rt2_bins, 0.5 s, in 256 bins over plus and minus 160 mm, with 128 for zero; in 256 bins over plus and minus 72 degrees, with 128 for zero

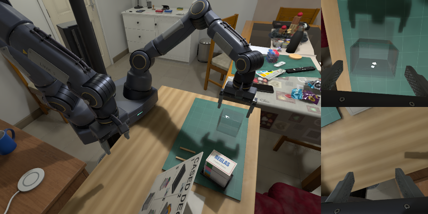R 353 -148 178, 0 0 -100, 10 -99 0, 72. L 532 320 141, 0 0 -100, -97 -26 0, 110. Base. Camera 725 -254 647, -57 48 -67, 67 74 -5

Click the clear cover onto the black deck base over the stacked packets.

0 128 128 128 128 128 128 87 129 129 89 128 129 129 0 128 128 128
